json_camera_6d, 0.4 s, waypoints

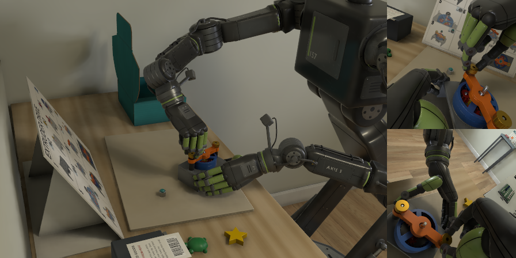R -4 61 1184, -4 87 48, 76 34 -55, 5, tips 15 32 124, 16 61 125, 6 44 71, -10 40 63, -21 40 57. L 50 114 1226, -65 17 74, 68 -32 66, 96, tips 17 15 121, 22 -111 120, 5 -111 125, -11 -103 123, -28 -104 103. Base. Camera 1529, 5 -88 -48
{"right": {"position": [-0.004, 0.061, 1.184], "rotation": [0.644, -0.345, 0.683, 0.764, 0.340, -0.549], "gripper": 0.005, "thumb": [0.015, 0.032, 0.124], "index": [0.016, 0.061, 0.125], "middle": [0.006, 0.044, 0.071], "ring": [-0.010, 0.040, 0.063], "little": [-0.021, 0.040, 0.057]}, "left": {"position": [0.050, 0.114, 1.226], "rotation": [-0.349, -0.933, -0.087, 0.679, -0.316, 0.662], "gripper": 0.096, "thumb": [0.017, 0.015, 0.121], "index": [0.022, -0.111, 0.120], "middle": [0.005, -0.111, 0.125], "ring": [-0.011, -0.103, 0.123], "little": [-0.028, -0.104, 0.103]}, "base": [0.000, 0.000, 0.000]}

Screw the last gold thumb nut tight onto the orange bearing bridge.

{"right": {"position": [-0.004, 0.059, 1.187], "rotation": [0.987, -0.041, 0.154, 0.155, 0.482, -0.863], "gripper": 0.000, "thumb": [0.016, 0.043, 0.121], "index": [0.017, 0.052, 0.122], "middle": [0.006, 0.044, 0.066], "ring": [-0.010, 0.040, 0.059], "little": [-0.021, 0.040, 0.054]}, "left": {"position": [0.050, 0.114, 1.226], "rotation": [-0.352, -0.932, -0.085, 0.688, -0.319, 0.652], "gripper": 0.096, "thumb": [0.016, 0.004, 0.123], "index": [0.019, -0.097, 0.125], "middle": [0.005, -0.099, 0.126], "ring": [-0.011, -0.102, 0.122], "little": [-0.028, -0.104, 0.103]}, "base": [0.000, 0.000, 0.000]}
